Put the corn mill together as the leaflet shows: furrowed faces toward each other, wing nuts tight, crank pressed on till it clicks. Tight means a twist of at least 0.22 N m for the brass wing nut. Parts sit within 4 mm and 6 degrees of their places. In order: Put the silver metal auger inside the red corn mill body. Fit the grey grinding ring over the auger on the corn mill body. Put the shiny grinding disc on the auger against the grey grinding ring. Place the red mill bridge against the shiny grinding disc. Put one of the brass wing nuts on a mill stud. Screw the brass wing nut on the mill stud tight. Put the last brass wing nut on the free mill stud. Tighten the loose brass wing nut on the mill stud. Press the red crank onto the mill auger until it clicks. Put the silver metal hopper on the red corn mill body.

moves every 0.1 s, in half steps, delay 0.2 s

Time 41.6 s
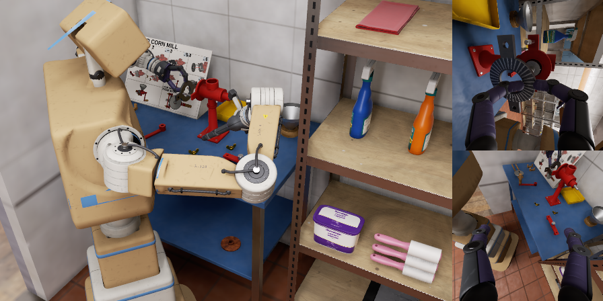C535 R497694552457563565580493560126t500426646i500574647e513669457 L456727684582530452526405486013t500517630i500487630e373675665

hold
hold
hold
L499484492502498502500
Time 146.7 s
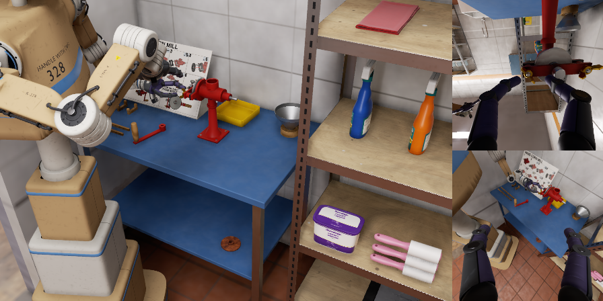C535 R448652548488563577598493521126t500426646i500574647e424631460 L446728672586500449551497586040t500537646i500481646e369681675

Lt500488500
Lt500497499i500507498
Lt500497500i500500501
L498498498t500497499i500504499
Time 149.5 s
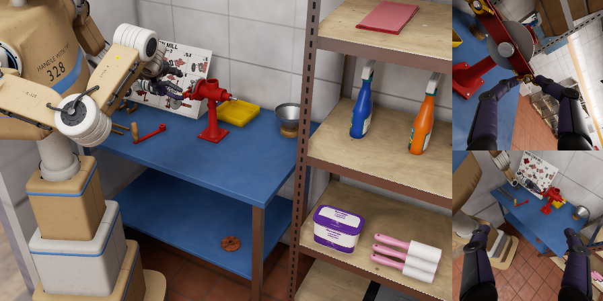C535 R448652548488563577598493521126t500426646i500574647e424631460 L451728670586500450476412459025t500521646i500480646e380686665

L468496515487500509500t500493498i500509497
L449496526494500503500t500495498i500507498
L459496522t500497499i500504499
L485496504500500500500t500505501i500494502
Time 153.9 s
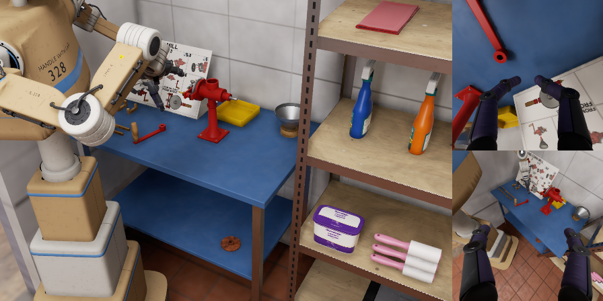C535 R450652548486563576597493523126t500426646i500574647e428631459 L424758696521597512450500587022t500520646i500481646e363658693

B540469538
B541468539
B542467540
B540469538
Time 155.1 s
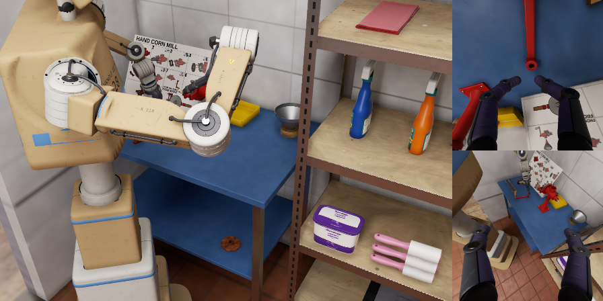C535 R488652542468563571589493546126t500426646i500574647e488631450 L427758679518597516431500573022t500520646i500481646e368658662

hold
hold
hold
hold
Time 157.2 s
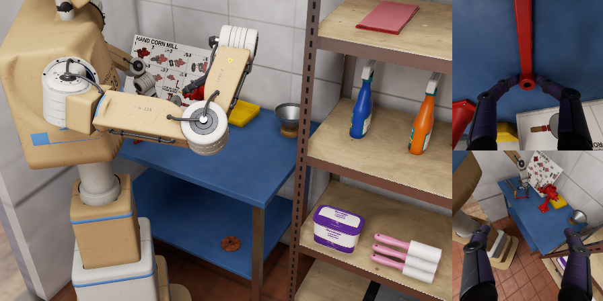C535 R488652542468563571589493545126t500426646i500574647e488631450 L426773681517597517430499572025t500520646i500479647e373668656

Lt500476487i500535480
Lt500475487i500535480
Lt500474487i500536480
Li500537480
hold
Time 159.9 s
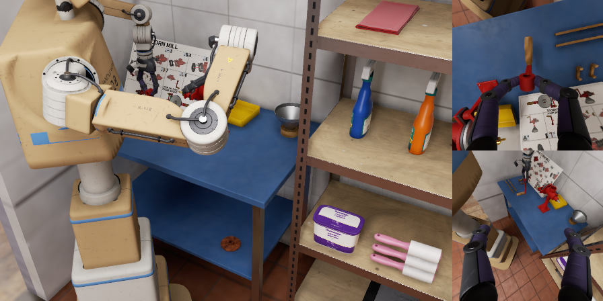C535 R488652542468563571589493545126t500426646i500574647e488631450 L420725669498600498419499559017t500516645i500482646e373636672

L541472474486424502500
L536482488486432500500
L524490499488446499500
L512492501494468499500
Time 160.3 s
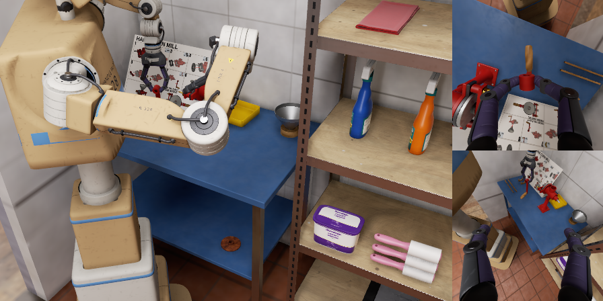C535 R488652542468563571589493545126t500426646i500574647e488631450 L429718661499599488400499508019t500517645i500481646e382627675

L502494498
hold
hold
hold
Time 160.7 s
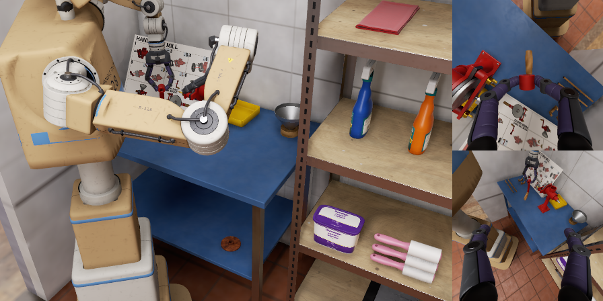C535 R488652542468563571589493545126t500426646i500574647e488631450 L433717661502599484402499482020t500517645i500481646e383626675

hold
Lt500476489i500538479 B502499500
B507496498
B513491496
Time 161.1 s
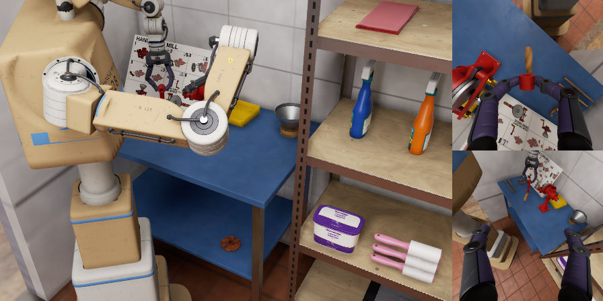C535 R488652542468563571589493545126t500426646i500574647e488631450 L433717661502599483402499482020t500517645i500481646e383626675

L502494496500500500500 B520486494
B526482491
B532478490
B536476489
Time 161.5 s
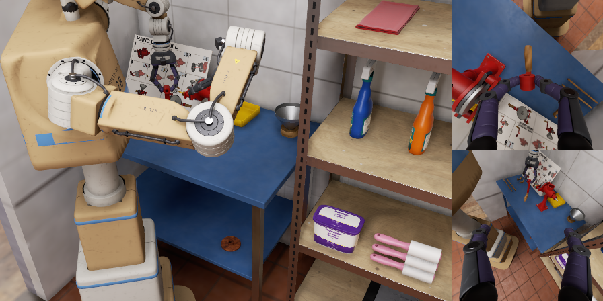C535 R493652539469563571589493545126t500426646i500574647e493631446 L440717659502599483401500483020t500518645i500481646e391625673

B540473487
L496496498 B541472487
B541472487
B542471487
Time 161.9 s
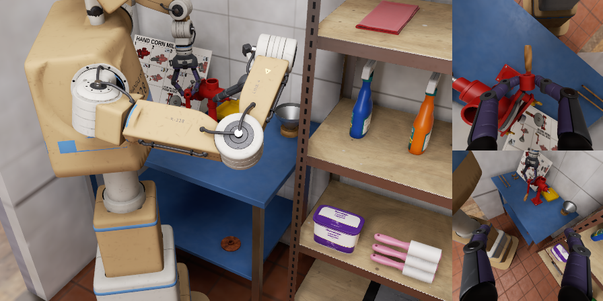C535 R511652527472563572591493541126t500426646i500574647e507631436 L462717649502599483401499487020t500518645i500481646e413625665

B540473487
B538474488
B533478490
B529481491
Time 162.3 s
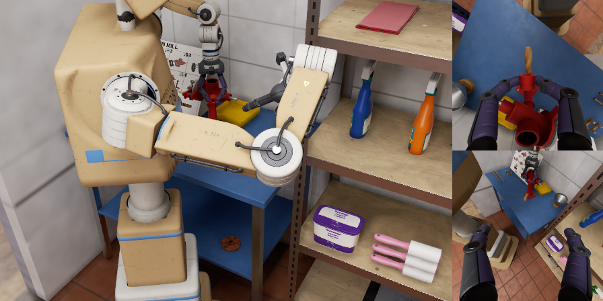C535 R530652514475563573592493538126t500426646i500574647e523631423 L486717638501599483400499491020t500518645i500481646e437626656

B521485493
B515489495
B508495497
hold
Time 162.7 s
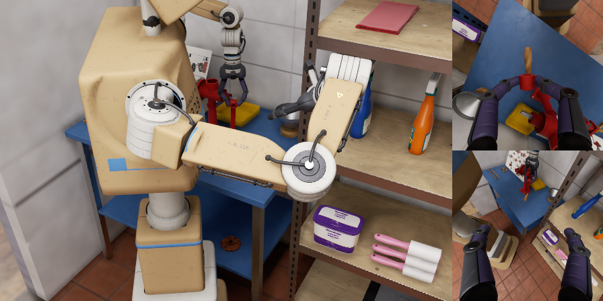C535 R544652504476563574593493535126t500426646i500574647e533631413 L503718629500599483400499493020t500518645i500481646e454627648

hold
hold
hold
hold
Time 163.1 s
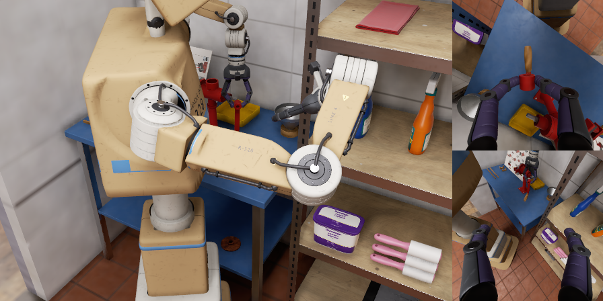C535 R545652503477563574594493535126t500426646i500574647e535631412 L505717628501599483400500494020t500518645i500481646e457627647

hold
hold
hold
L505506525496478500500
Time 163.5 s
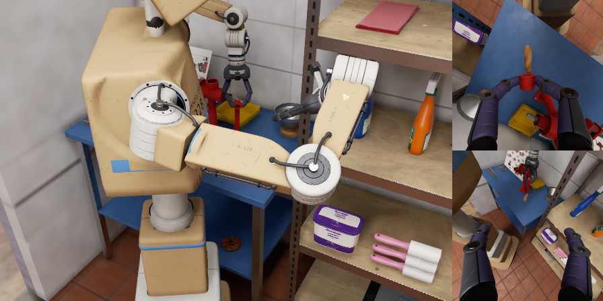C535 R546652503477563574594493535126t500426646i500574647e535631412 L506717628500599483400499494020t500518645i500481646e457626647

L517516550492454497500
L523522561491438495500
L525522563489428493500
L521520561489422491500i500538478e486514500
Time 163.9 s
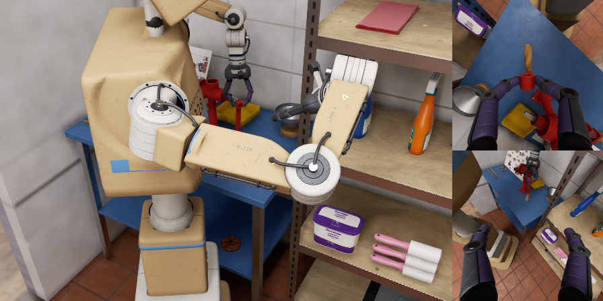C535 R546652503477563574594493535126t500426646i500574647e535631412 L508720633504598480403499477020t500518645i500481646e457627647

R496498496 L512520556491424491500e474534495
L497512544493438491500e461546492
L489506531495454491500e459542489
L482502518498472496500e469530490
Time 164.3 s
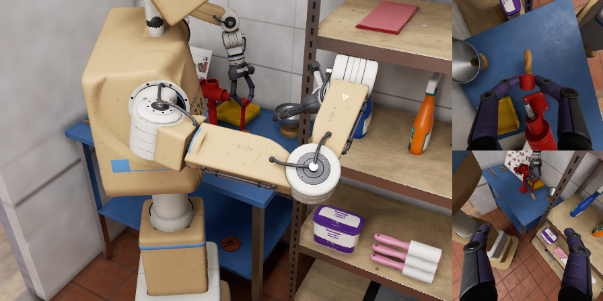C535 R546652503477563574594493535126t500426646i500574647e535631412 L513725647520596479429499430020t500518645i500481646e453631647

L487496507500486496500e481516494
L492494501500494498500e490506497
L494494499
hold
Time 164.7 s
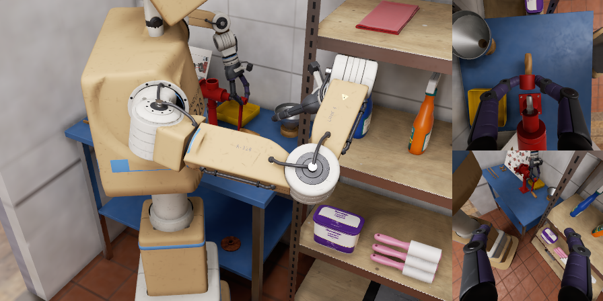C535 R546652503477563574594493535126t500426646i500574647e535631412 L511727652529594482448500415020t500518645i500481646e445638645

L496496498
hold
hold
hold
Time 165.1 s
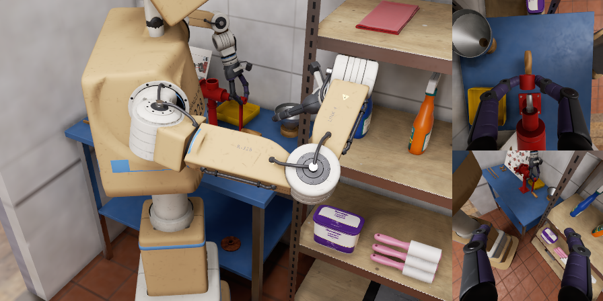C535 R546652503477563574594493535126t500426646i500574647e535631412 L511727653529594482449500414020t500518645i500481646e445638645

hold
L498494496
hold
hold
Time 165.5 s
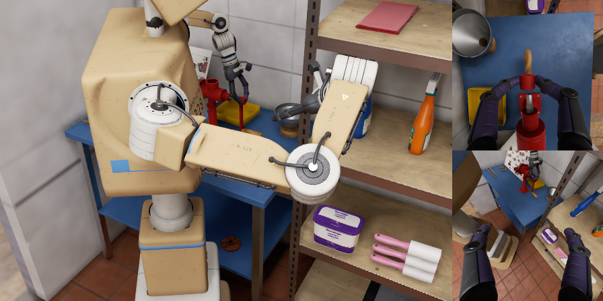C535 R546652503477563574594493535126t500426646i500574647e535631412 L511727653529594482449500414020t500518645i500481646e445639645

hold
L488496499500498498500
L480498502
L479498504
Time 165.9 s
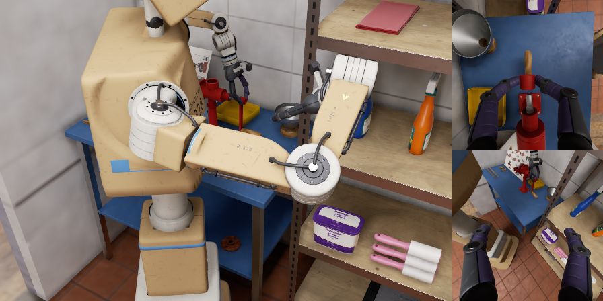C535 R546652503477563574594493535126t500426646i500574647e535631412 L511727653529594482449500414020t500518645i500481646e445638645

L485496504502500500500
L487494505
L490492503
L492494499
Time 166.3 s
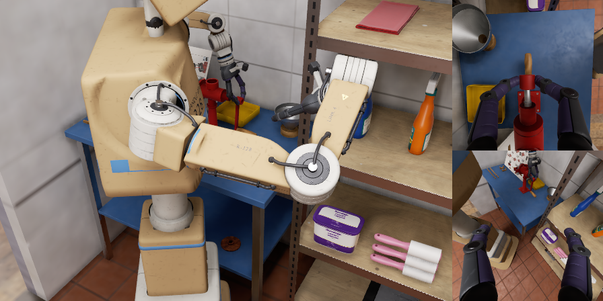C535 R546652503477563574594493535126t500426646i500574647e535631412 L508727654530594483450500414020t500518645i500481646e442640644

L494494497
L496494498
hold
L496494498
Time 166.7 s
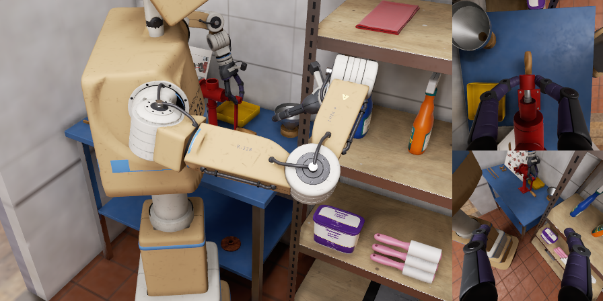C535 R546652503477563574594493535126t500426646i500574647e535631412 L506727655530594483449501414020t500518645i500481646e441640643

L490494503
L481494508498500500500
L477494509
L477494508
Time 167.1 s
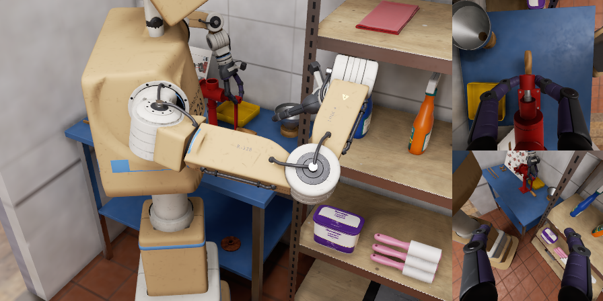C535 R546652503477563574594493535126t500426646i500574647e535631412 L506727655530594483449501414020t500518645i500481646e440640643

L483494504
L490496501
L498496496
L507496491
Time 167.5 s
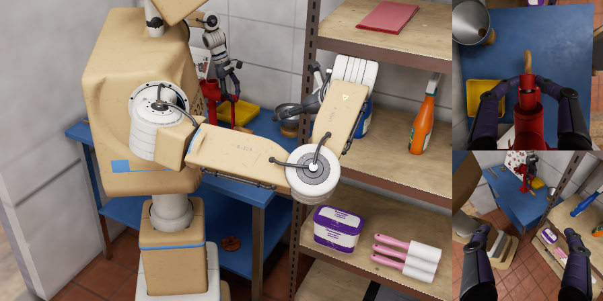C535 R546652503477563574594493535126t500426646i500574647e535631412 L503727657530594482449500414020t500518646i500481646e439640643

L507494491
hold
hold
L503494494t500480491i500534482
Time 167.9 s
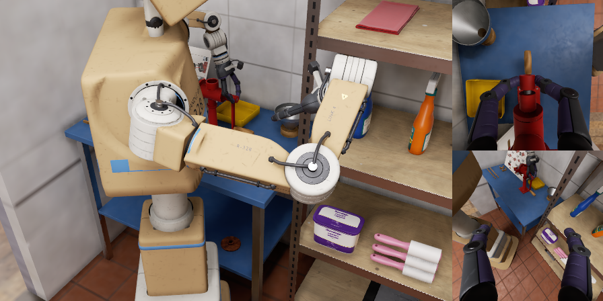C535 R545652503477563574593493535126t500426646i500574647e535631412 L503727656530594483450500414020t500518646i500481646e439640643

Lt500490497i500522491
Lt500522505i500485504
Lt500561495i500441497
Lt500575484i500421485
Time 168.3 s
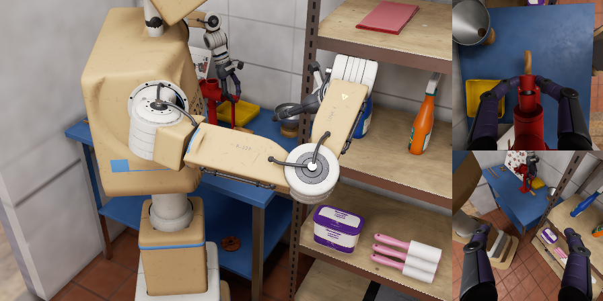C535 R546652503477563574594493535126t500426646i500574647e535631412 L503727656529594483450500414021t500519646i500481646e440640643

Lt500556478i500443484
Li500468482
Lt500510492i500485489
Li500491493
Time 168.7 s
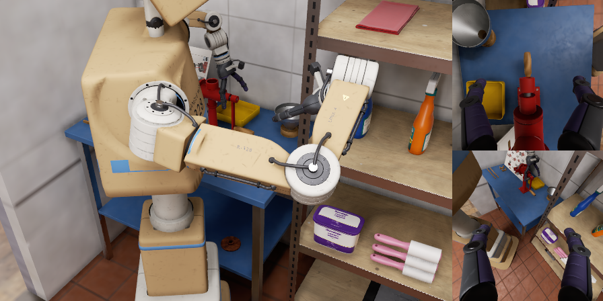C535 R546652503477563574594493535126t500426646i500574647e535631412 L504727656530594483449500414126t500592635i500412639e440640643

Lt500501500i500508505
L504480500500492498500t500486511i500515510
L511456507502480496500
L540456519505464492500i500507504
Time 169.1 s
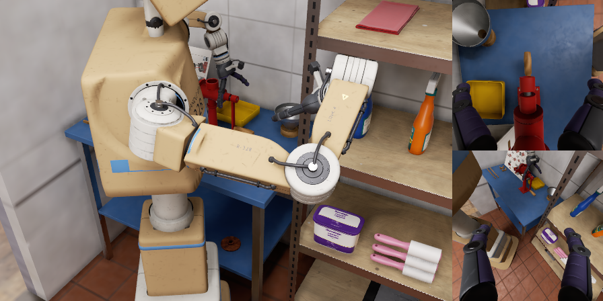C535 R546652503477563574594493535126t500426646i500574647e535631412 L504727656530594482449500414126t500601628i500401631e440640643

L578474527507448489500
L594492527506448487500e543498511
L592506524504454486500e551496512
L578516521504462486500e548516503
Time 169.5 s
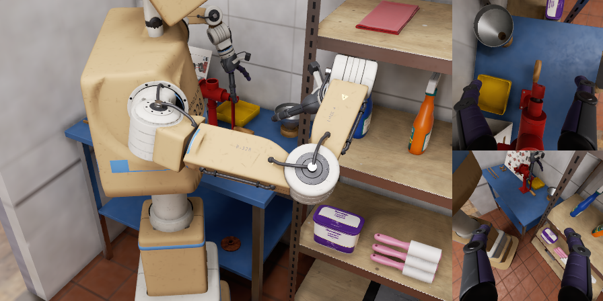C535 R545652503477563574594493535126t500426646i500574647e535631412 L514720660537593494473504404126t500587639i500414639e440642643

L566518517503468488500e543540493
L567524515504470486500
L573530516502468484500
L583542517502462482500
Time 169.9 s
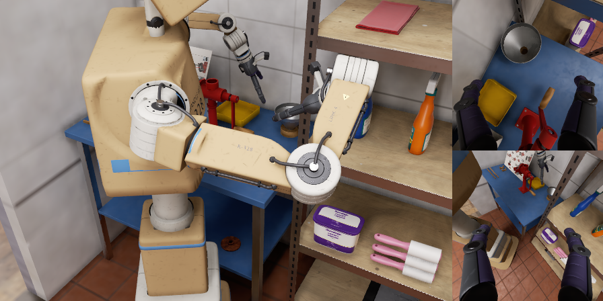C535 R546652503477563574594493535126t500426646i500574647e535631412 L532724666545589508503507400126t500587639i500414639e450645643

L591554516500460478500
L581556511500462478500
L560554507502468482500
L532540504504478486500
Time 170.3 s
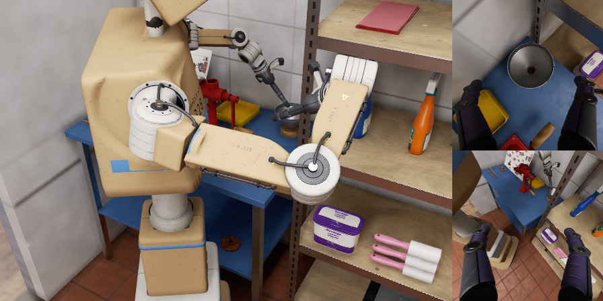C535 R546652503477563574594493535126t500426646i500574647e535631412 L550733670552583521531504405126t500587639i500414639e463660636

L512528499503486490500
L500514498503492494500
L498504498
hold
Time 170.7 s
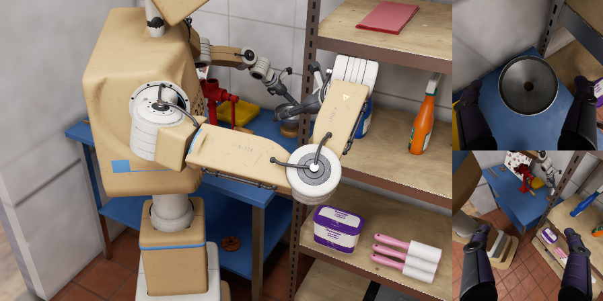C535 R546652503477563574594493535126t500426646i500574647e535631412 L560742672556577530548500412126t500587639i500414639e471669629

hold
L496522498
L496544500498498498500
L498542500
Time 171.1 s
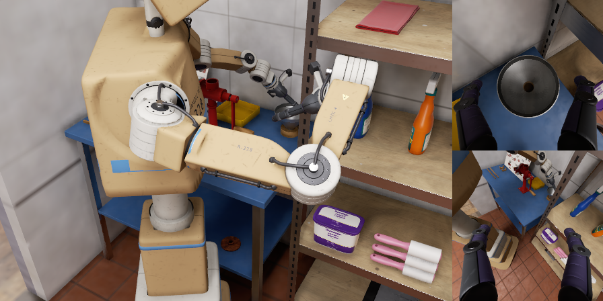C535 R546652503477563574594493535126t500426646i500574647e535631412 L560743672556577532549501413126t500587639i500414639e472669628

L496534498
L496516498
hold
hold
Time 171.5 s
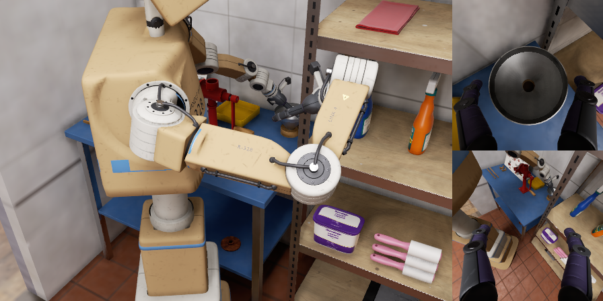C535 R546652503477563574594493535126t500426646i500574647e535631412 L560753672556576531549499413126t500587639i500414639e478672623

L496496496t500492505i500506504
Lt500486507i500512507
Lt500486506i500512507
Lt500491503i500512504
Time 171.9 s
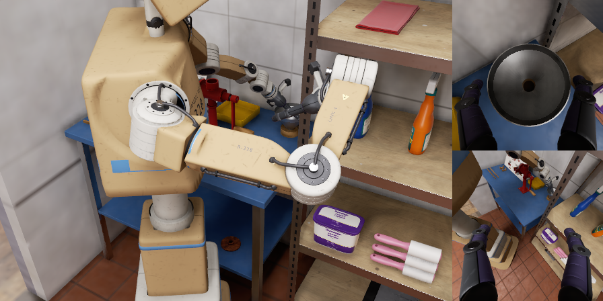C535 R546652503477563574594493535126t500426646i500574647e535631412 L560754672556576531549499413126t500582642i500417641e479672623

Lt500505498i500511502
Lt500502499i500507503
Lt500492503i500514505
Lt500482506i500521506
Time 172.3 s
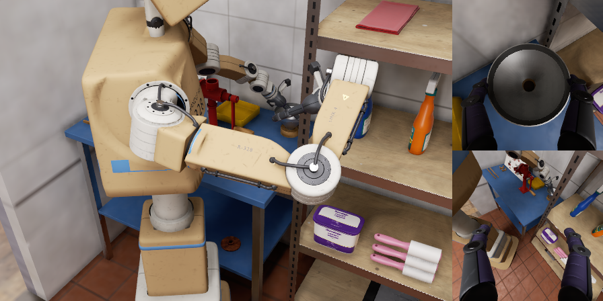C535 R546652503477563574594493535126t500426646i500574647e535631412 L560754673556576531549499413126t500577644i500429646e479672623

Lt500484505
Lt500477507i500528504
hold
Lt500480506
Li500529505
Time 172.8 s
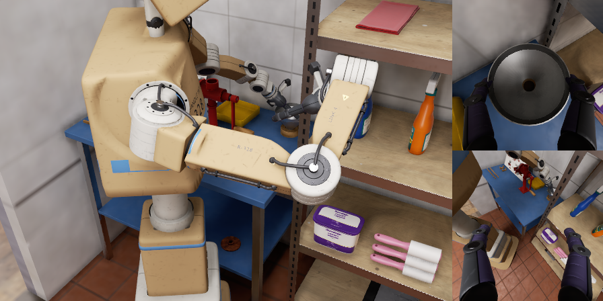C535 R546652503477563574594493535126t500426646i500574647e535631412 L560754672556576531549499413126t500574645i500429647e479672623

L498490498
L498464498
L498436498
L494428497e464482530
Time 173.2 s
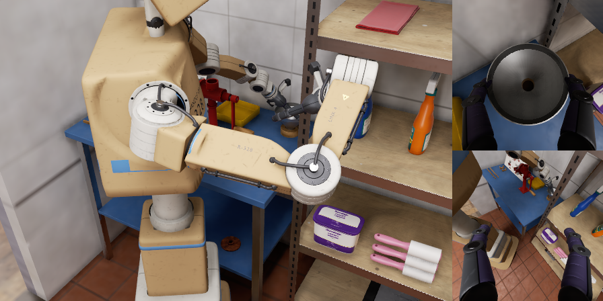C535 R546652503477563574594493535126t500426646i500574647e535631412 L560754672556576531549499413126t500573646i500428646e479672623

L496438496
L496462496
L498480498
hold
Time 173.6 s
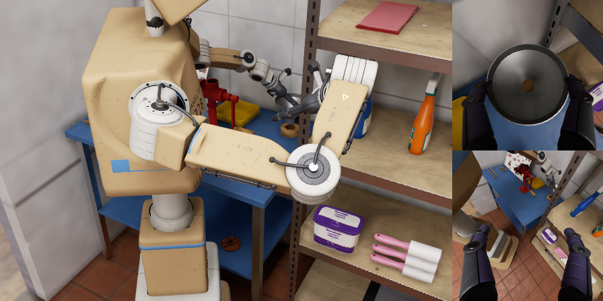C535 R546652503477563574594493535126t500426646i500574647e535631412 L559741672556576532550500413126t500573646i500428646e470669629

hold
hold
L485460508500502500500
L470422521e468480521
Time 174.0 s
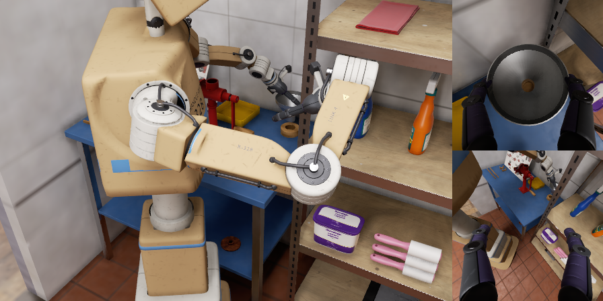C535 R546652503477563574594493535126t500426646i500574647e535631412 L560740672556576531549499413126t500573646i500428646e470668629

L454400533500502500500e459478522
L443390542500502500500e459476522
L436388547500504500500e465470524
L434390549e471464523
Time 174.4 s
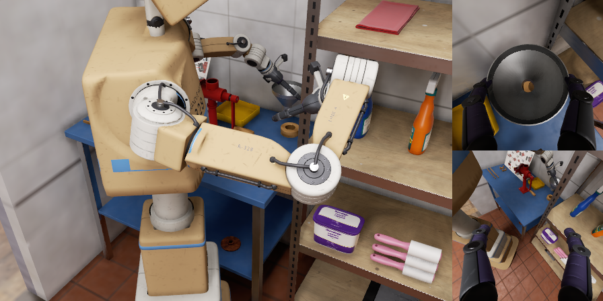C535 R546652503477563574594493535126t500426646i500574647e535631412 L554727677557576531549499413126t500573646i500428646e462665633

L435396545500504500500e477456526
L437400543
L439404540502502502500
L440408536502504502500
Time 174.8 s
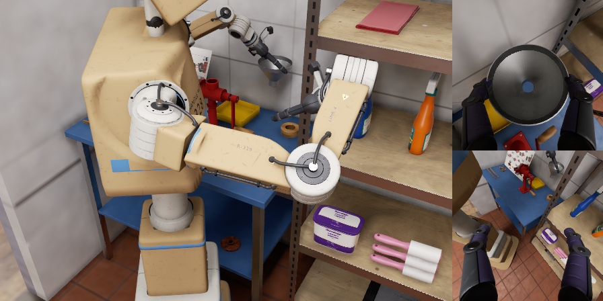C535 R546652503477563574594493535126t500426646i500574647e535631412 L541704688558576529546499411126t500573646i500428646e454657638

L438406531500504502500e483434524
L439408525500506502500e479430522
L458444495500508502500e479460510
L482486466500510500500e474494497
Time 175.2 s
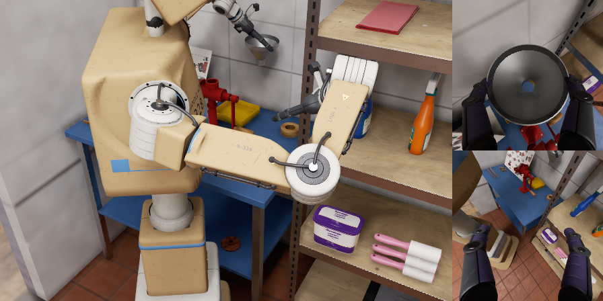C535 R546652503477563574594493535126t500426646i500574647e535631412 L528685697558576528544500410126t500573646i500428646e449646643

L503532458500508500500e473512491
L512558465e481520490
L509544477500502500500
L501512492
